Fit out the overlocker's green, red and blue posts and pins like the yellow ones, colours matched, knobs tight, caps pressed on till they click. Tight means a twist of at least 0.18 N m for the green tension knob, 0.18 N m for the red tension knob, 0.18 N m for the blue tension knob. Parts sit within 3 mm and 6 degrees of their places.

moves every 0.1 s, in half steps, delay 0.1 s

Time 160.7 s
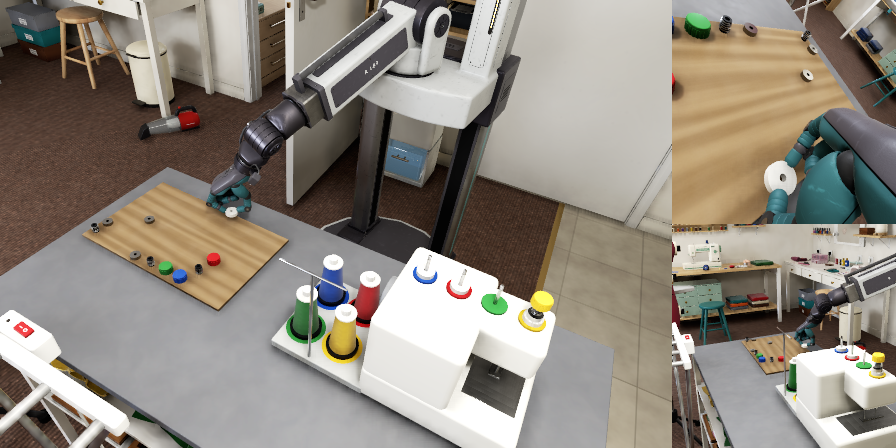C541 R446693479514599499401514505008t518527605i518567605m507533575r492529568l483531560e483630497

hold
R505488493500496500500t500505498i500496498m500500499
R513464479500490500500t500506498i500495498m500500498r500500497l501500500
R523444461500482500500
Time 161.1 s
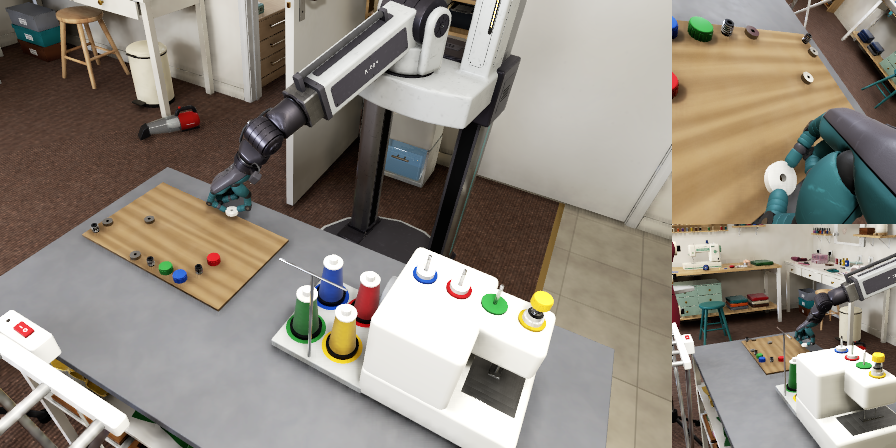C541 R447690477514599500401514501008t517527605i518567605m507533574r492529567l483530559e485627496

R534434441500476500500m500500498l501500499
R543432425500472498500
R547434420500472498500
R550436418498472498500
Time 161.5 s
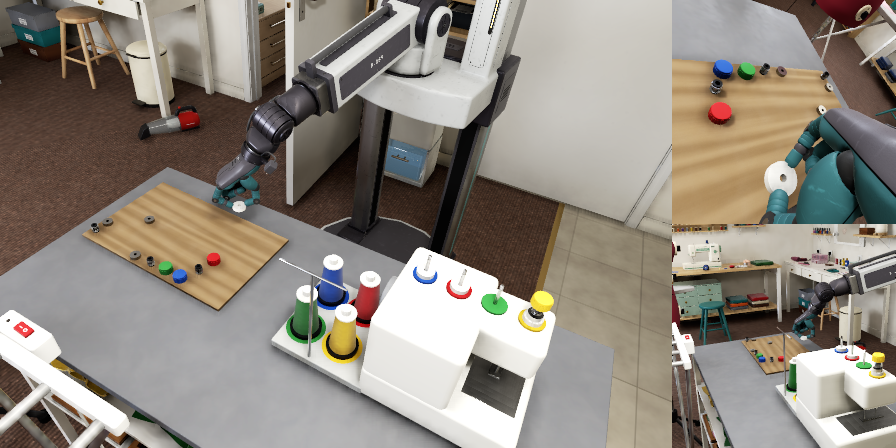C541 R456676463514599503402514483007t517527605i518567605m507533572r492529566l483530558e491616488

R550438416498472500500
R549440414498472498500
R549442414500472498500
R551442413500470498500
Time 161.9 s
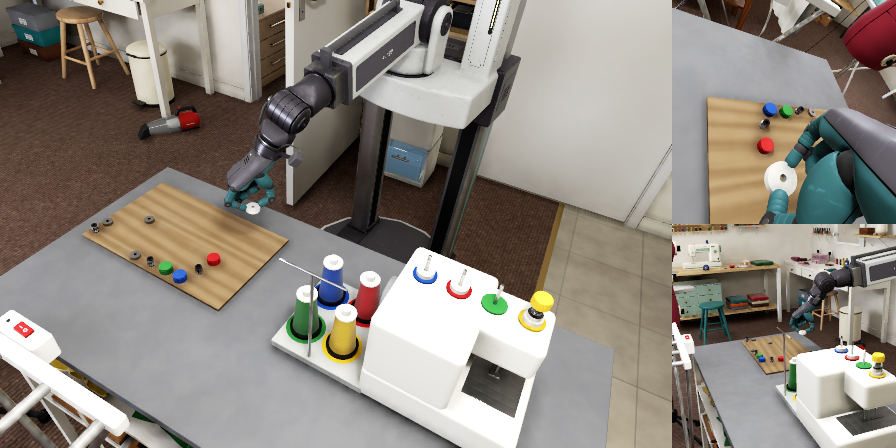C541 R466663445513599505408514463007t517527605i518566605m507533572r492529566l483530558e498606476

R552444415498470498500
R552444415498472498500
R552444415498472498500
R556444415498472498500
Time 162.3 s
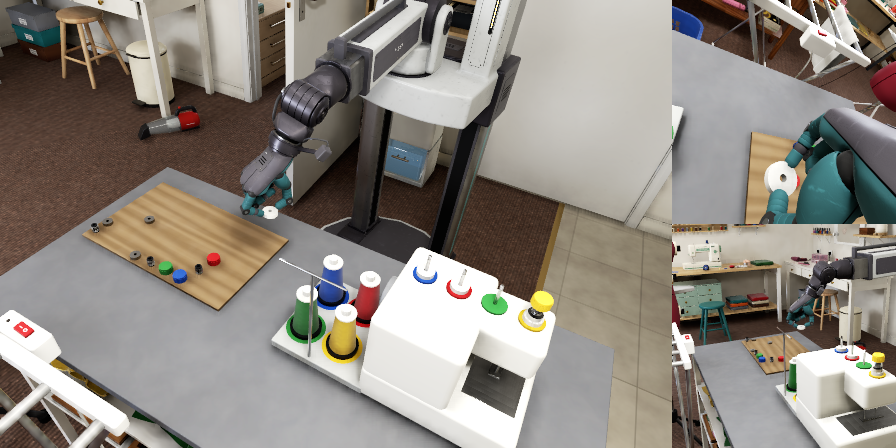C541 R478650427512599507418514445007t517527605i518566605m507533572r492529566l483530558e504596464

R560446416498472498500
R563450420500472498500t502506497m500500499r500500498
R567452421500472498500
R572456424498472498500
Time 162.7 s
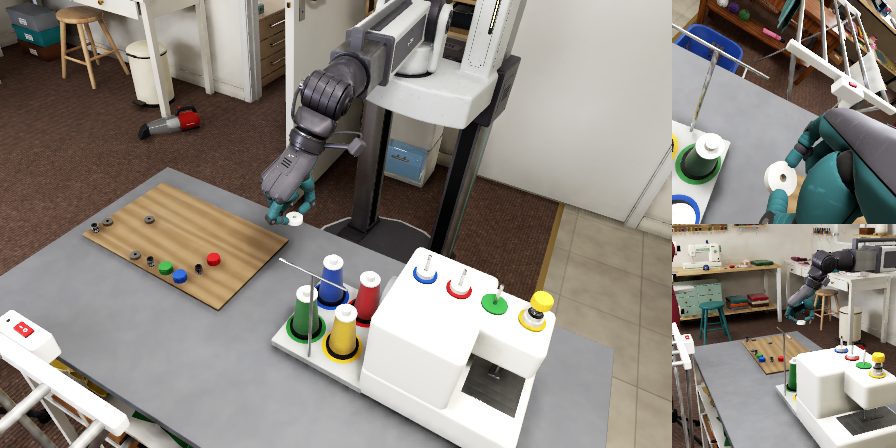C541 R492639410511599510431514429007t518527605i518567605m507533571r492529565l483530558e512587451

R576458427498472498500
R581462432498472498500
R586466436498472498500
R591472441500472498500
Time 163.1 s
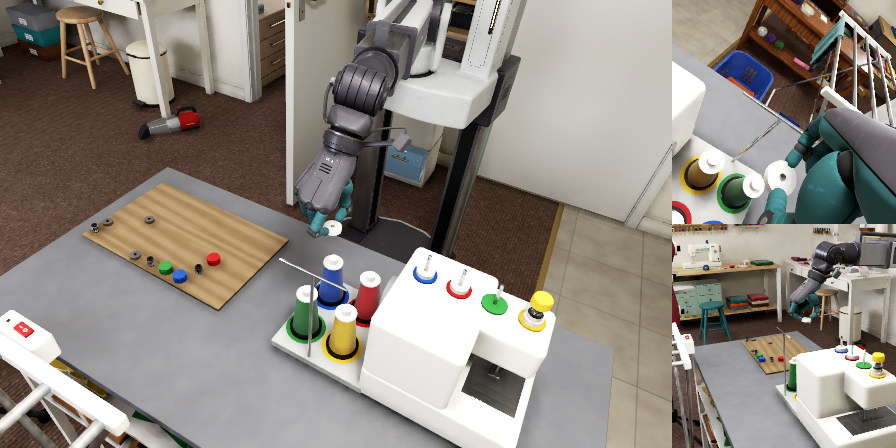C541 R509631395508599511447514416007t518527605i518567605m507533571r492529565l483530557e523580439

R596478444500472498500
R599482452498472498500
R604488457498472498500t500506497
R605492463500472498500
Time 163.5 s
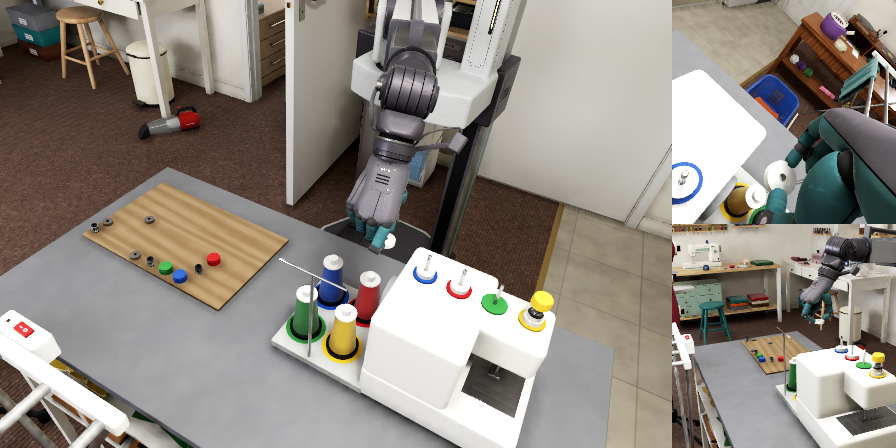C541 R531627385506599512465514407007t518527605i518567605m507533571r492529565l483530557e537576430

R604496467500472498500
R602500469500472498500
R600504470498474498500
R594508469498478498500
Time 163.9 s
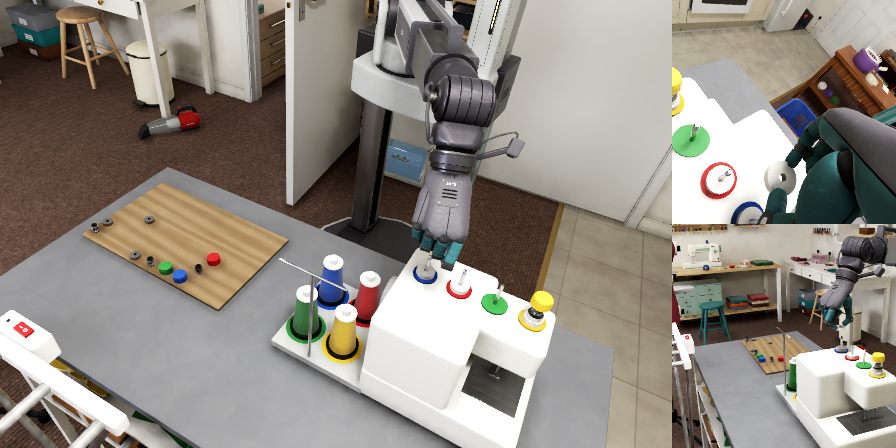C541 R550627379504599513483514402007t518527605i518567605m507533571r492529565l483530557e548576425

R588514472500484498500
R573522477500492498500
R552528484
R527526491
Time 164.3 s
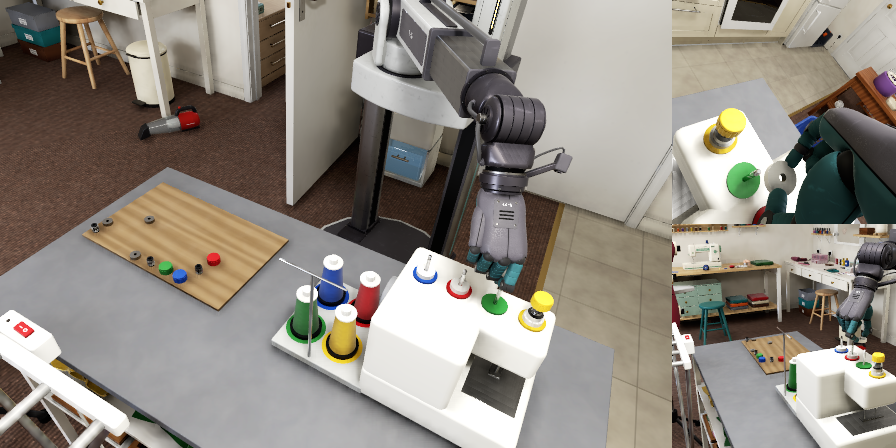C541 R569631373503599513492513401007t518527605i518567605m507533571r492529565l483530557e564580419

R509514496
hold
hold
hold
hold
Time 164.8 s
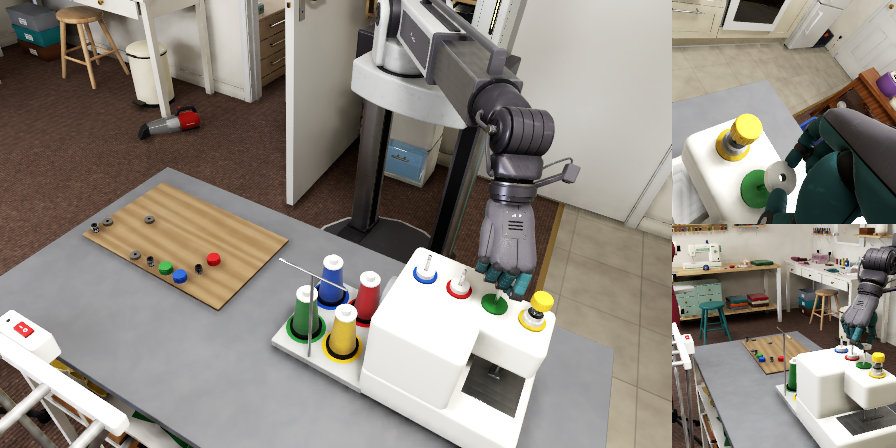C541 R571633372503599513492513401007t518527605i518567605m507533571r492529565l483530557e565582419

hold
R494498501
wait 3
R498500498
R498504498
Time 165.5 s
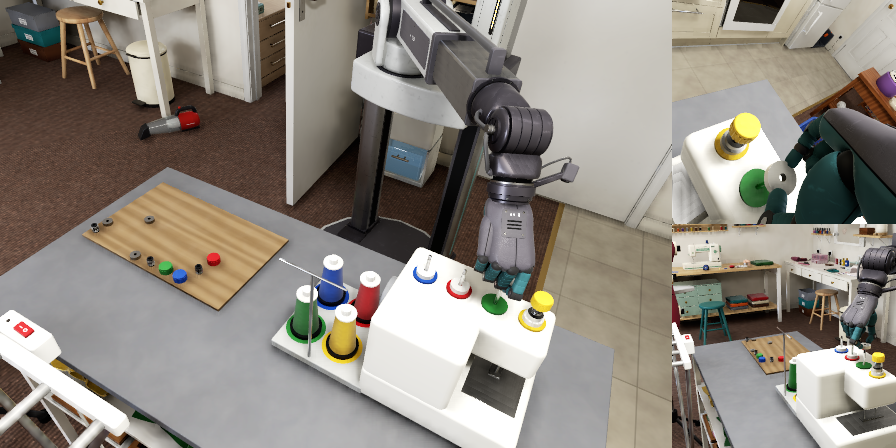C541 R570633372503599513492513401007t518527605i518567605m507533571r492529565l483530557e565581419

R498510500
R498514500
R498518500
R498522500
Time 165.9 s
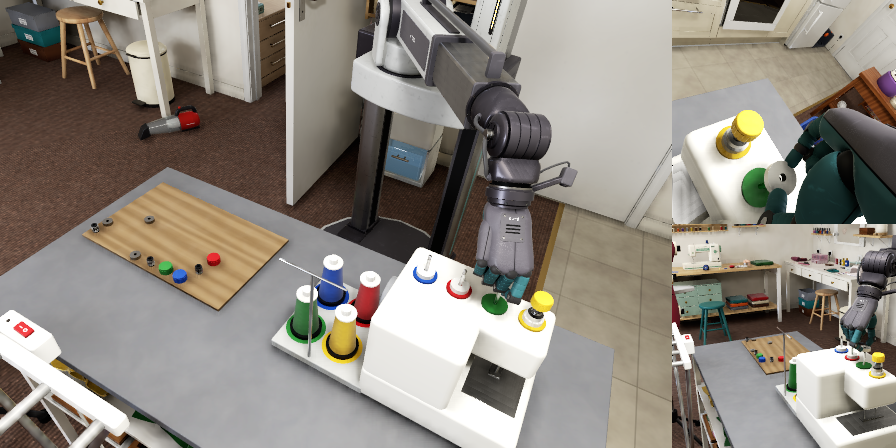C541 R570636372503599513492513401007t518527605i518567605m507533571r492529565l483530557e565584419

R496526501
R496526501
R498526500
R498526500
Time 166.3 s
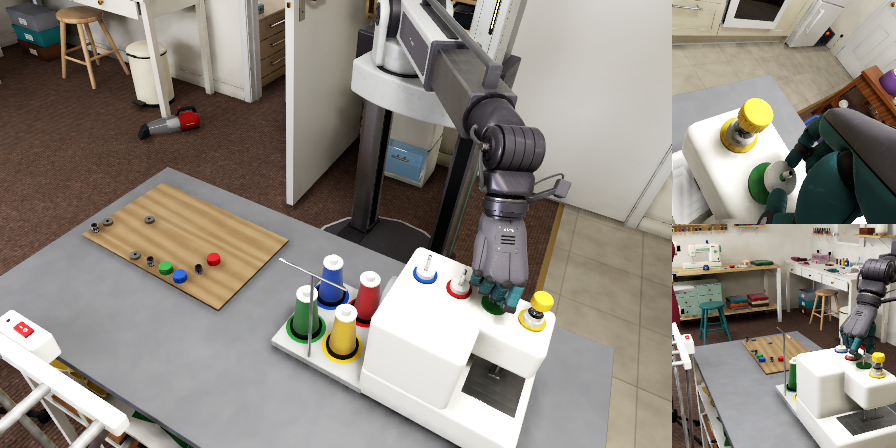C541 R570642372504599513492513401007t518527605i518567605m507533571r492529565l483530557e565589419

R498522500
R498516498
R498510498
hold
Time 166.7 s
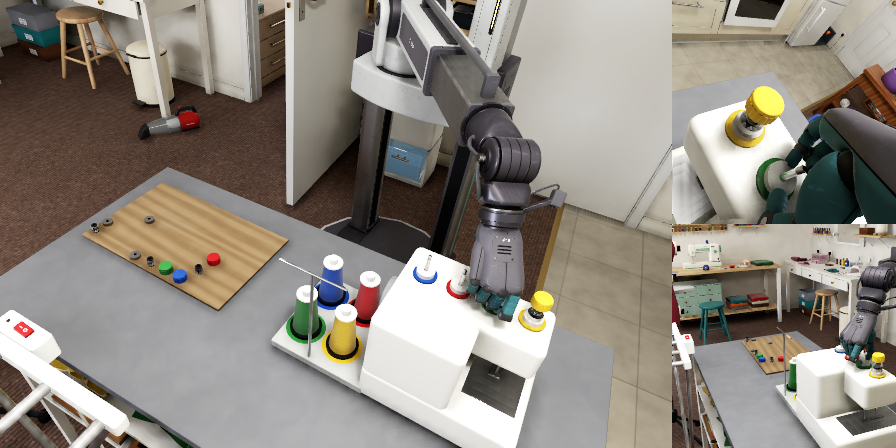C541 R570645372504599513492513401007t518527605i518567605m507533571r492529565l483530557e565592419

hold
R498500500500498500500t499504498i500497499
Rt500501500i500499500r500500499
Rt500499500i500501500r500500501
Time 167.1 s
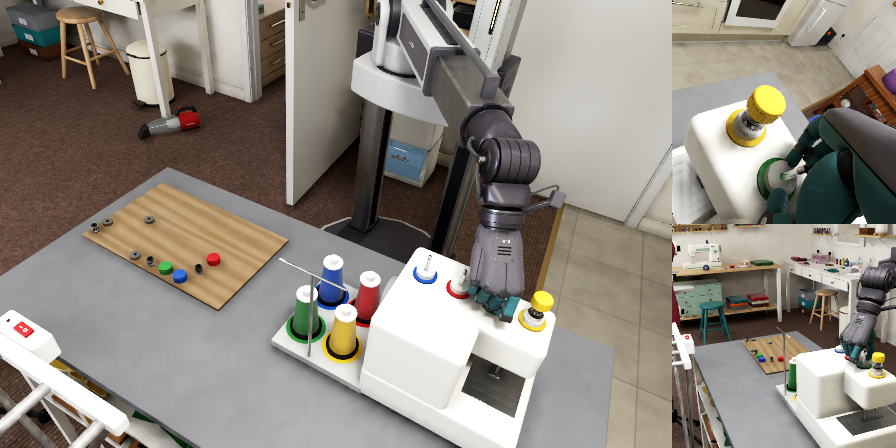C541 R570645372503599513493513401008t518527604i518567605m507533571r492529565l483530557e565592419

R496496501r499500500
R496478501t500499500i500501500r500500499
R498456500t500498500i500501500r500500499
R498442500t500497500i500503500m500500503r500500501l500500502
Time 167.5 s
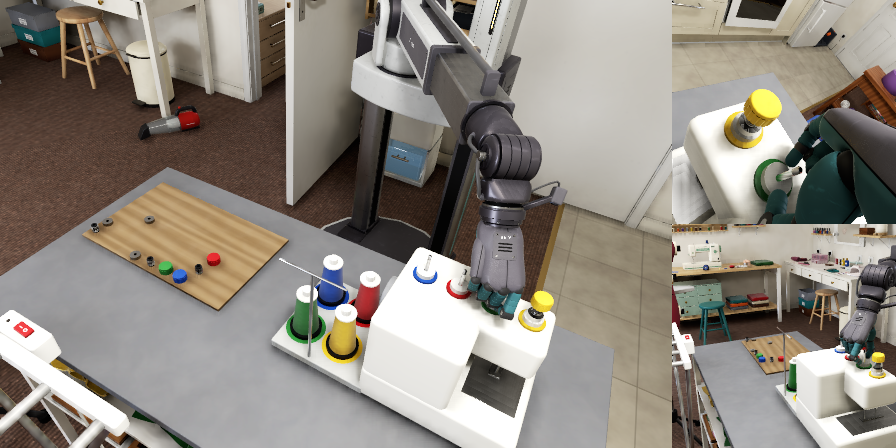C541 R570641372503599513493513401010t518526605i518568605m507533571r493529566l483530558e565588419

R496438501500502500500t499494501i499507500m500501508r499501505l500499505
R485436507500504500500t499496501i499506500m500502509r499501506l499501508
R468436516502508500500m499503509l500501505
R441446531502512500500m499502508r500501503l500501503
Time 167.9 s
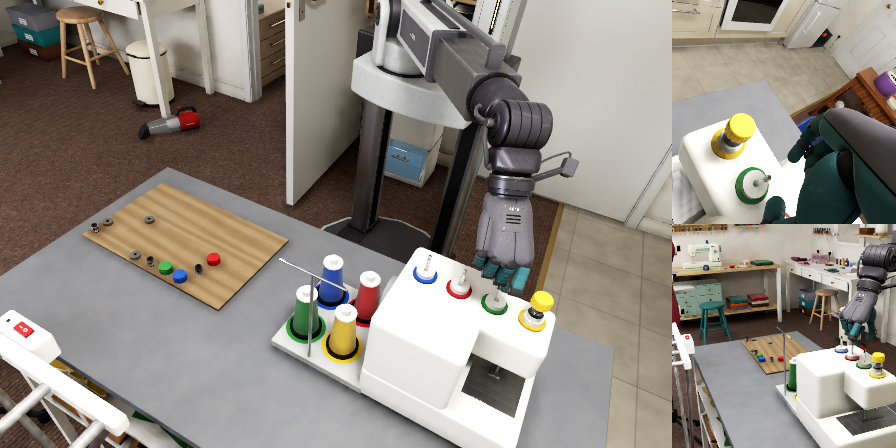C541 R568628374504599513490513401019t517521606i517575605m507535580r492530572l482531564e563577420

R417460546500514500500r500501503l500502504
R404480556500516500500m500501503r500501503l500502504
R400496557502516500500m500501502r500501503l500501504
R400510555502516500500r500501503
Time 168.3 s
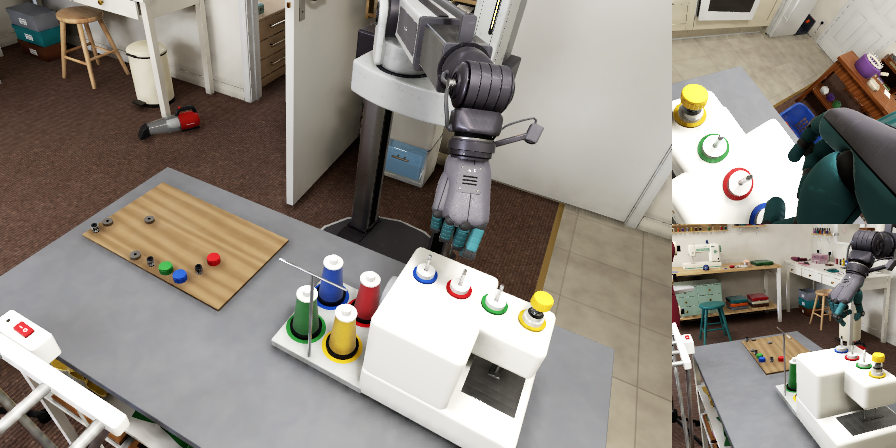C541 R549623385506599513479514403020t517521606i517575605m506536586r492531576l482532568e549573431

R402518554502516502500l500500502
R402526554500516502500l500500502
R402530554500514502500
R402532554502514502500
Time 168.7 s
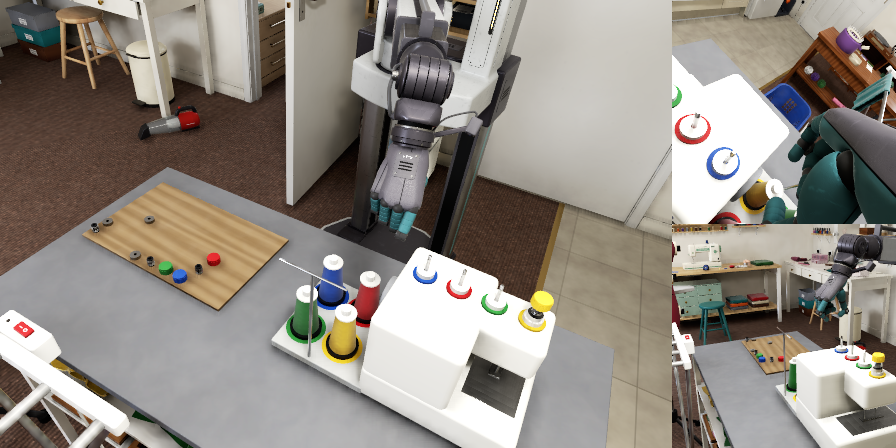C541 R529627396507599512468514406020t517521606i517575605m506536586r492532578l482532570e535577442

R404534554502516500500
R404536552500516500500
R406536552500516502500
R406538554502516502500
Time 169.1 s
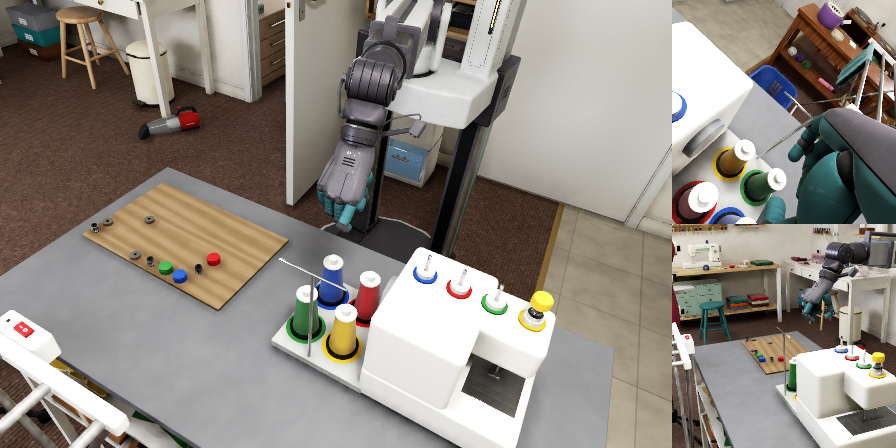C541 R509635408508599512458514411020t517521606i517575605m506536586r492532578l482532570e521583452

R406538554502516502500
R406540552502516502500
R406540552500516502500
R406540552500516502500
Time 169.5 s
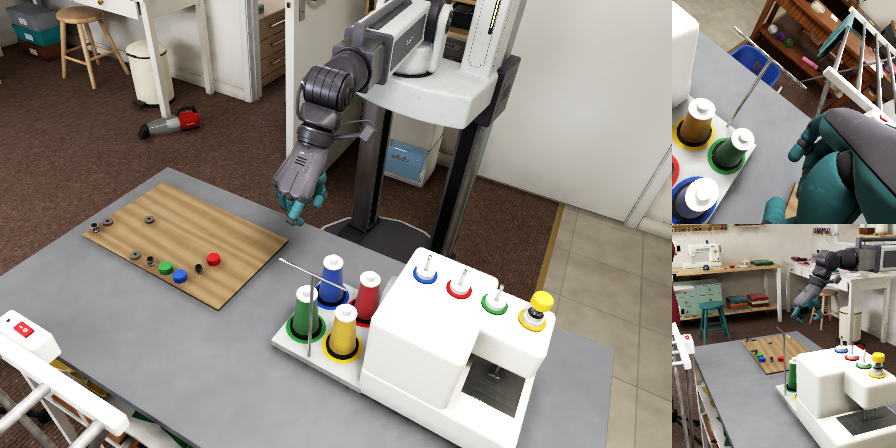C541 R490643419509599511447515416020t517521606i517575605m506536586r492532578l482532570e507590461

R406540554502516502500
R406540554502516502500
R406540554500516500500
R406538552500516500500
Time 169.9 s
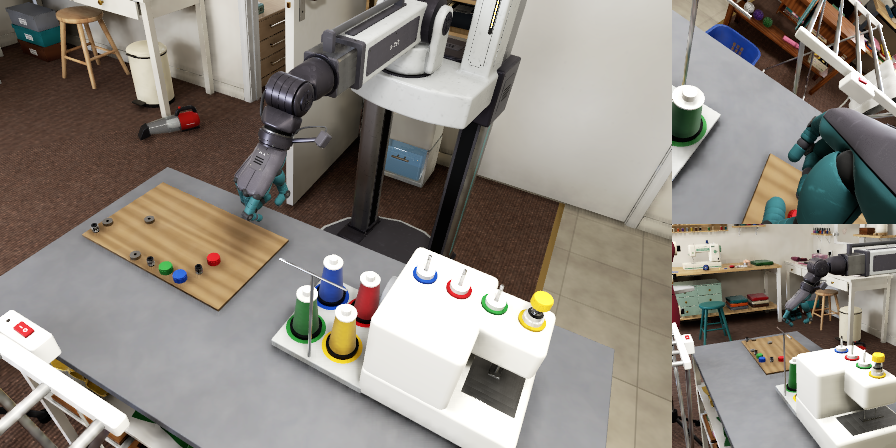C541 R470652430511599511438515423020t517521606i517575605m506536586r492532578l482532570e493597469

R408538551502514502500
R406540552502514502500
R406540554500516502500
R406540554500516502500
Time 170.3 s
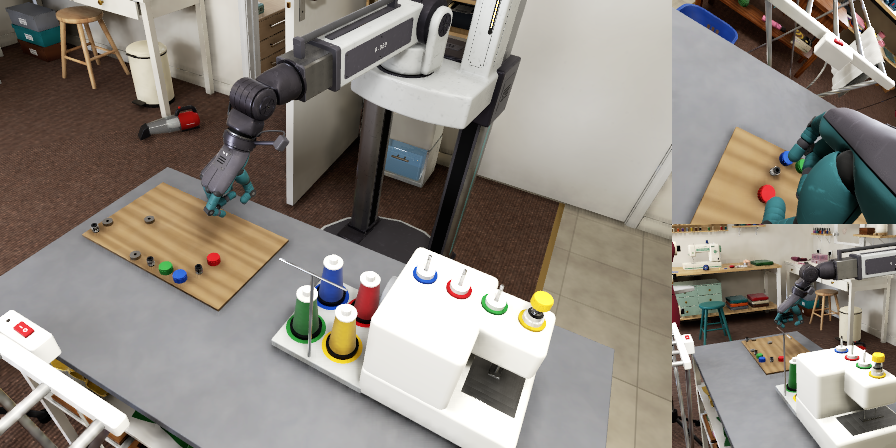C541 R451660442512599510430515430020t517521606i517575605m506536586r492532578l482532570e478604477

R408540551502516502500
R408540551502516502500
R408540551500516502500
R410538551500516502500
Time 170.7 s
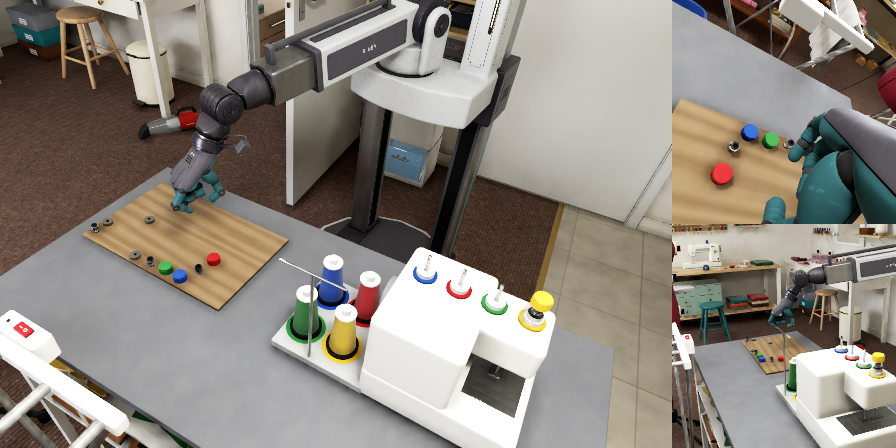C541 R431669453513599509422516439020t517521606i517575605m506536586r492532578l482532570e463611484

R411540549502514502500
R415540548502514502500
R417540546500514502500
R421542545500514502500
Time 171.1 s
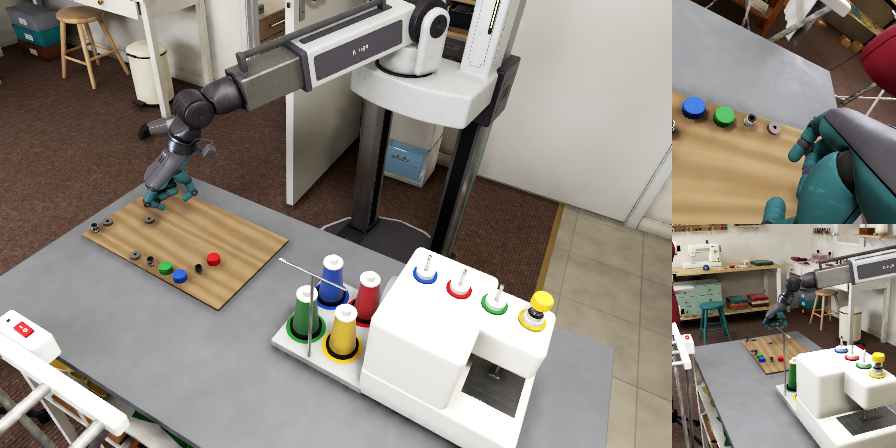C541 R413677463514599508416516448020t517521606i517575605m506536586r492532578l482532570e448618490

R424542542500512500500
R430544539502508500500
R435546536
R452546525500500502500
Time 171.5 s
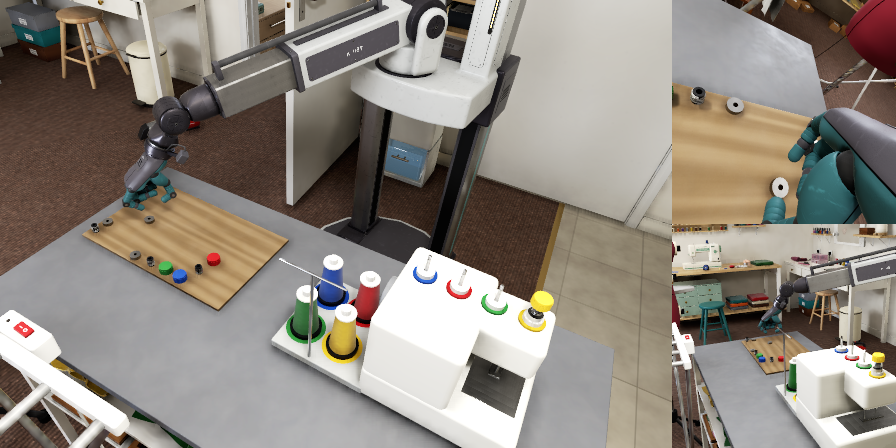C541 R400686471515599507413516453020t517521606i517575605m506536586r492532578l482532570e438624494

R469540518
R485524509
hold
R500502498
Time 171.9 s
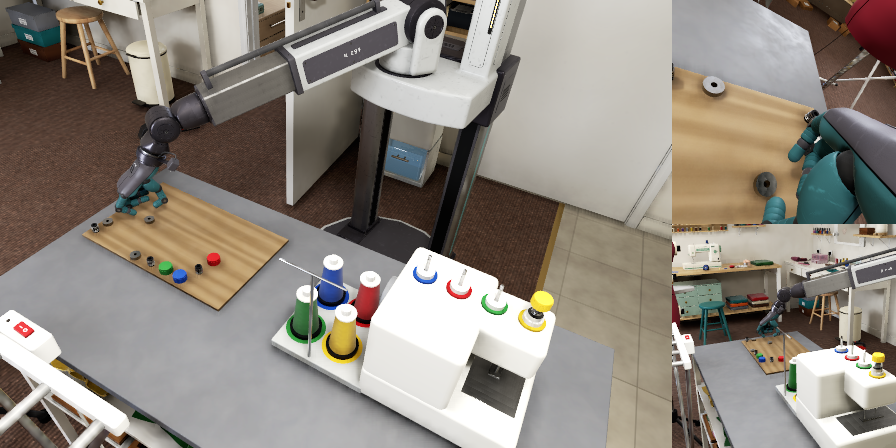C541 R394692474514599507413516452020t517521606i517575605m506536586r492532578l482532570e431631498

hold
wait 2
R502500498
hold
R502500500
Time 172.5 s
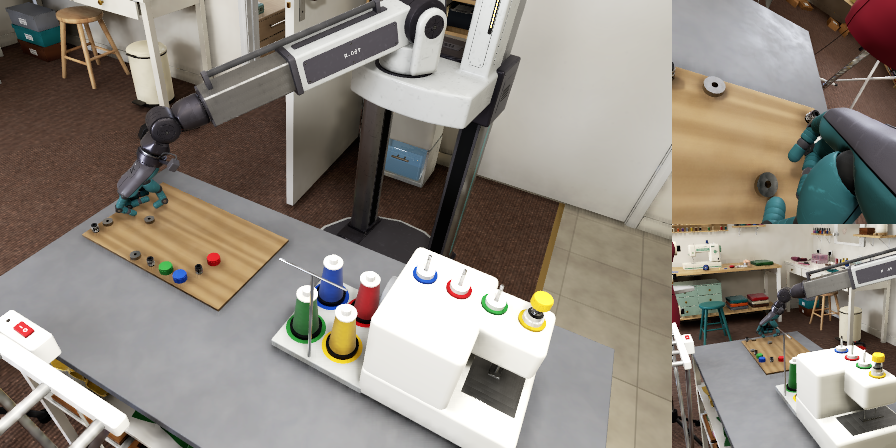C541 R394692474514599507413516452020t517521606i517575605m506536586r492532578l482532570e431631497

hold
hold
hold
R500512498t500501499
R500522498t500503499i501497499m500500499r500499498l501500500
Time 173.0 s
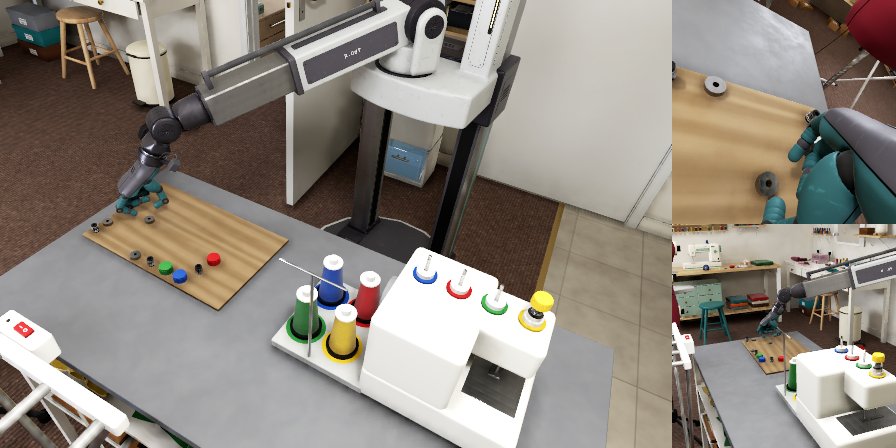C541 R394693474514599507413516452020t517521606i517575605m506536586r492532578l482532570e431632497

R500526498t500501499i500499500m500500501r499500500l500500501
R500524498t500501500i500499500m500500501
R500522498t500503499i500496499m500499498r500499498l501500499
R498520500t500500499i500499500m500501500r500500499l501501500
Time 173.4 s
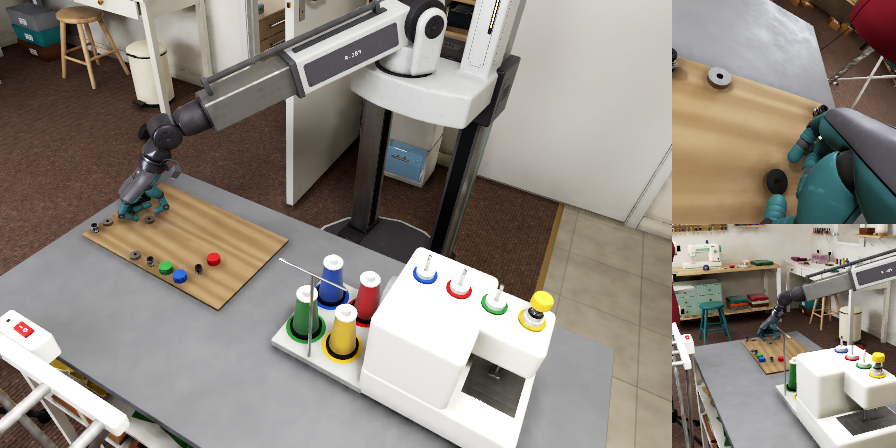C541 R395697474514599507413516452018t517522605i517574605m506536587r491531578l482532570e431636497

R498514500t500503499i500497499m500500499r500499498l501500499
Rt500499500i500501501m500501501r500500501l500501501
Rm500500501
hold
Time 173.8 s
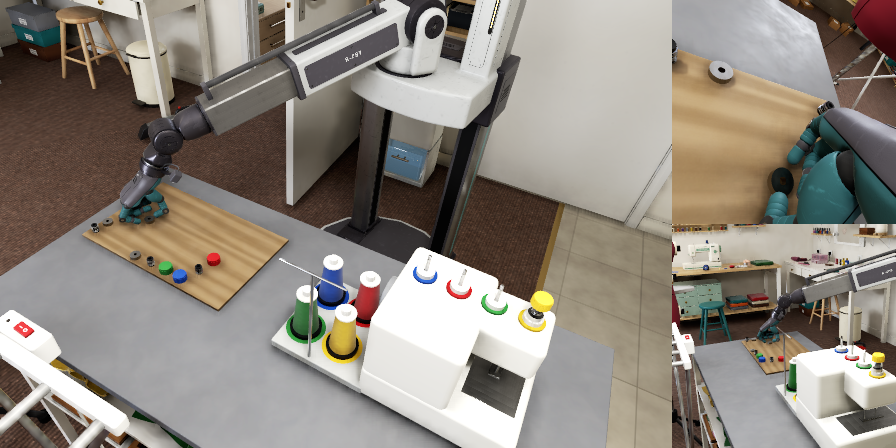C541 R394700474513599507413515452015t517524604i517571604m506536586r491531578l482532570e431638497

Rt500501500i499501502
Rt501504500i500497501
Rt500505500
Rt500504500i500496501
R502504500t500503500i500497501
Ri500497501r500500499
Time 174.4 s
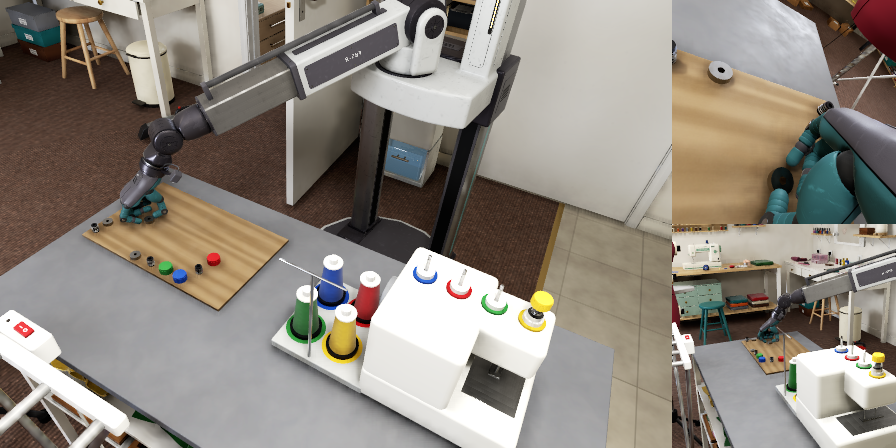C541 R394700474513599507413515452010t517528604i518568604m506536587r491531579l482533570e431638497

Rt500502500i500496501
Rt500502500i500496500
Rt500503500i500496500
Rt500500499i500499500m500500499r500500499
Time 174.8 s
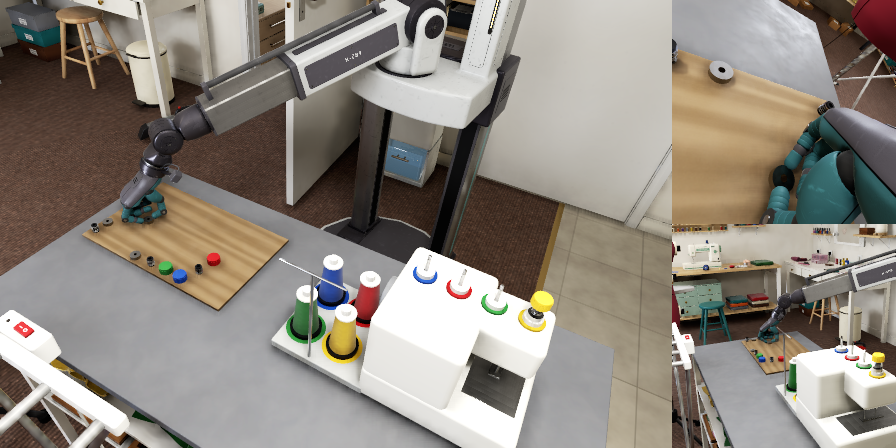C541 R394700474513599507413515452005t517530604i518564605m506536587r491531578l482533570e431638497

Rt501502498i501498499m500498496r500499496l501499497
R500498500
R500490500t501504499i501496499m500498496r500499496l502499496
R500484500t500503499i500496499m500498496r500499496l502499496
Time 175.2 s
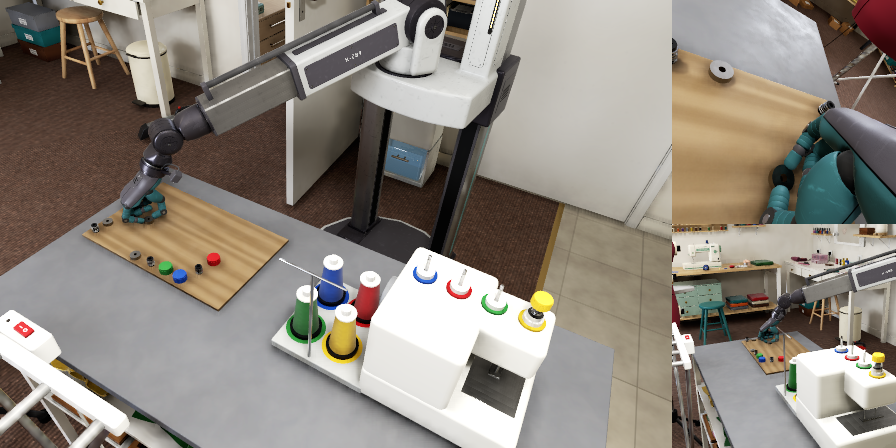C541 R394699474514599507413516452004t518530604i519564604m506534583r492530575l482532567e431637497

R500480498m500498496r500499496
R500476498m500499496r500499496l501499496
R500476498m500499496r500499496
R500484500
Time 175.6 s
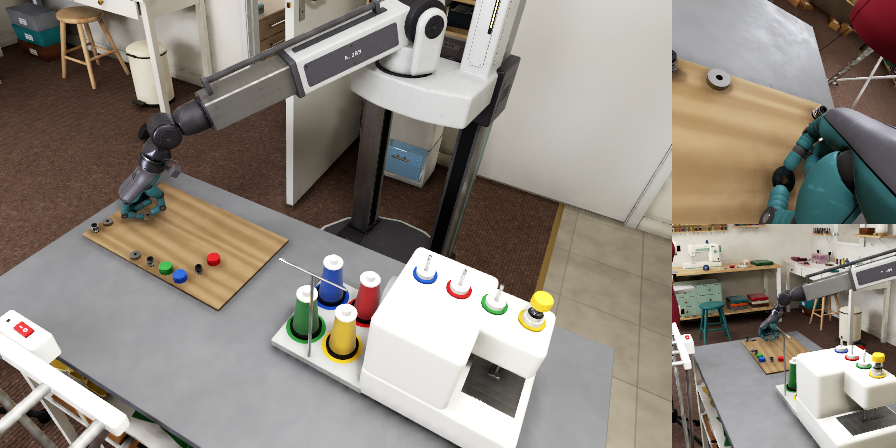C541 R394695474514599507413516452002t518530605i518563604m506532579r492529572l483531563e431634497

Rt500504499i501497499m500500497r500500496l500501499
Ri501497499
Rt499501501i500498500m500504511r499503508l499502510
Rt500503501i500496500
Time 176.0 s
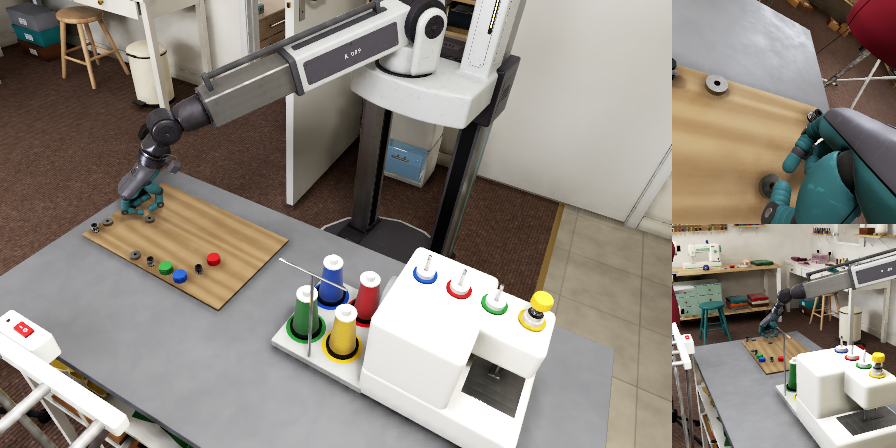C541 R395693474514599507413516452000t518535603i519558603m506532575r492529569l483531560e431632497

Rt500503501i500496500
Rt500504500i501496499
Rt500499500i499504501
R498496502t500494501i499509502
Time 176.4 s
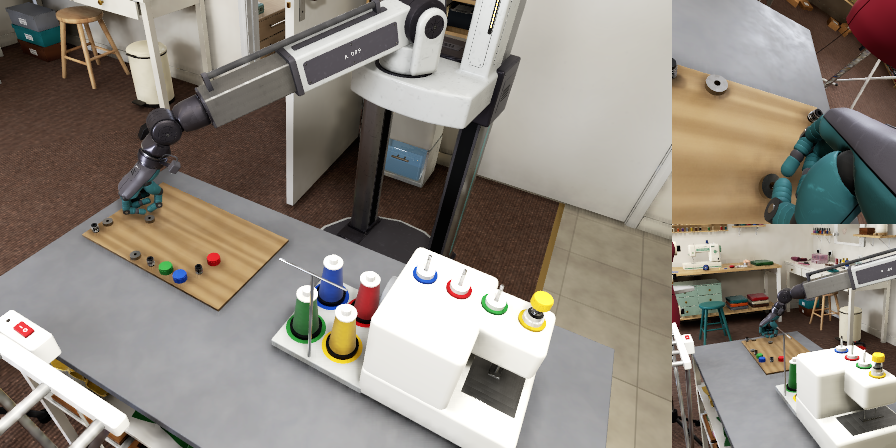C541 R395693474514599507413516452000t518538604i520554603m506536587r491532578l482532570e431632497

R499492504t500491500i498512502
Rt500490501i499511501
Rt499490501i498510500
hold
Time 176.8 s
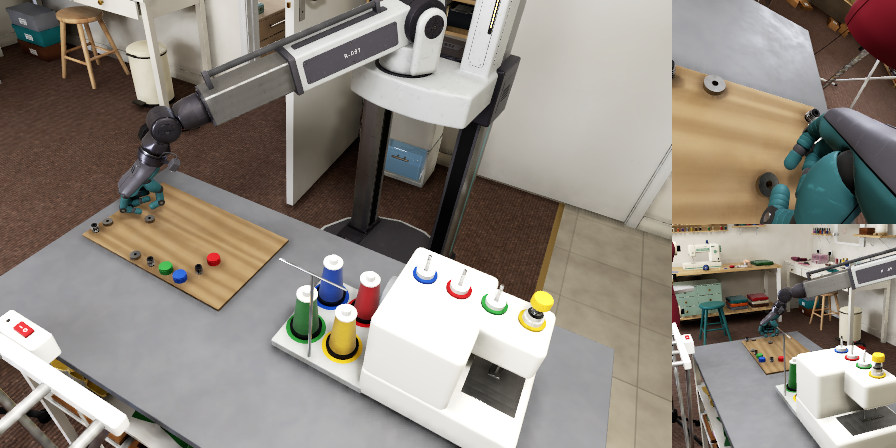C541 R394692475514599507413516452006t518530604i518566605m506536587r491532578l482532570e431631498

Rt499496499
Rt500498499i500501500
hold
R498502500
R498512500
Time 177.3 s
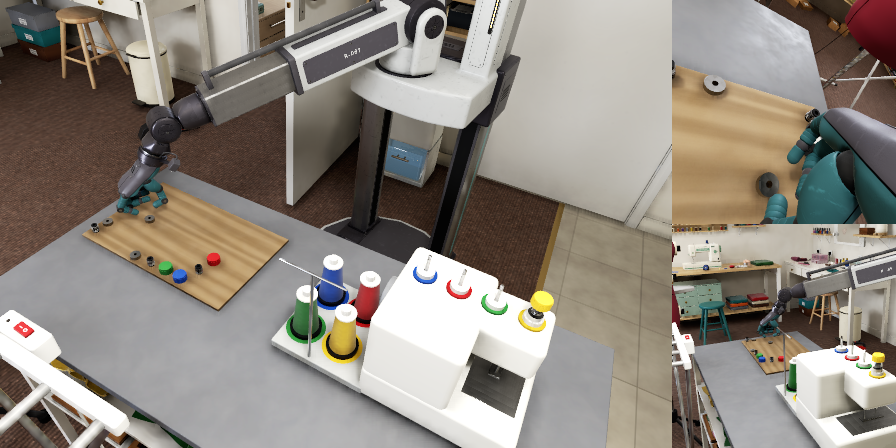C541 R394692475514599507413516452017t517523604i517573605m506536587r491532578l482532570e431631498

R500522500
R500524498
R500524498
R500522498
